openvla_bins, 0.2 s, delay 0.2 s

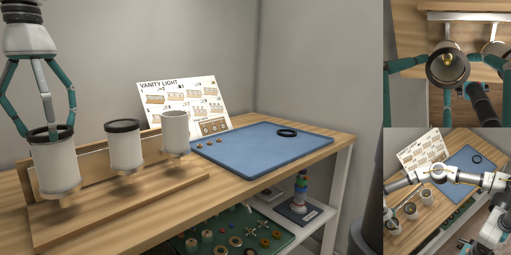R -295 6 482, 3 95 30, 99 -8 13, 80, tips 0 -45 199, 41 24 199, -41 24 199. Base. Camera 369, -3 -95 -30

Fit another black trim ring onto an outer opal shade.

128 134 130 128 128 128 96 128 128 128 128 128 128 128 128 128 128 128 128
